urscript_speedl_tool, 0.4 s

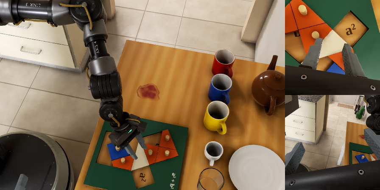R -347 791 251, 9 18 98, 93 -36 -2, 110. L -21 1042 439, 39 86 -34, -66 0 -75, 38. Camera 1117, -1 84 54, 100 1 0

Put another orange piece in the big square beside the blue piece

speedl(in_tool([0.000, 0.000, 0.000, 0.00, 0.00, 0.00]), a=5) # right
rq_move(0) # right
speedl(in_tool([0.022, -0.057, 0.031, 0.00, 0.01, -0.01]), a=5) # left
rq_move(167) # left
